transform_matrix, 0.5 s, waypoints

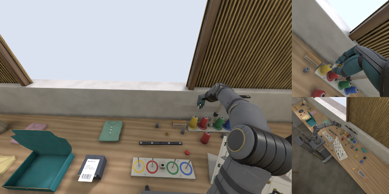R 576 -160 1108, 0 0 -100, 100 -3 0, 10, tips 12 26 104, 17 49 106, 4 49 105. Base. Camera 27 162 1574, 80 3 -59, 4 -100 0
matrix: 0.030 1.000 0.002 0.576 1.000 -0.030 -0.004 -0.160 -0.004 0.002 -1.000 1.108; gripper: 0.010; thumb: 0.012 0.026 0.104; index: 0.017 0.049 0.106; middle: 0.004 0.049 0.105
base: 0.000 0.000 0.000

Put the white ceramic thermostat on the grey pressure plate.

matrix: 0.016 1.000 -0.004 0.571 1.000 -0.016 0.002 -0.164 0.002 -0.004 -1.000 1.116; gripper: 0.000; thumb: 0.014 0.041 0.099; index: 0.017 0.039 0.102; middle: 0.004 0.046 0.103
